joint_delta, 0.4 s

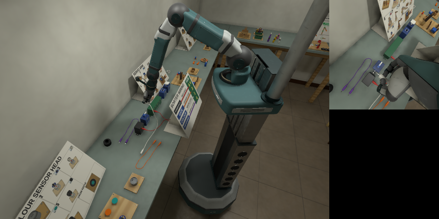R joints 18 55 109 6 99, 541 -123 233, 41 49 -77, -26 -74 -62, 0, tips 18 35 106, 19 55 107, 7 45 63. Torso joints 943. Base. Camera 430 766 1043, -2 -72 -70, -100 3 0

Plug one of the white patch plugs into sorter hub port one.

R592615468417424500t503518492i505480480m500500500 B500500500
